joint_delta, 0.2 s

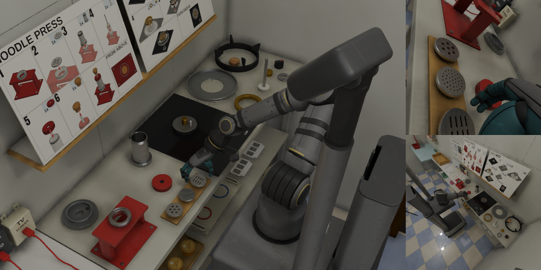R joints -79 -52 -110 133 -28 23 -60, 367 -82 39, 0 0 -100, 72 70 0, 68, tips 13 -1 104, 18 79 105, 4 80 105. Torso joints 535. Base. Camera -151 801 1186, 36 -63 -69, -87 -49 0

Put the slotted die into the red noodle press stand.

R490499491501497491503499t500500500i500500500m500500500 B500500500
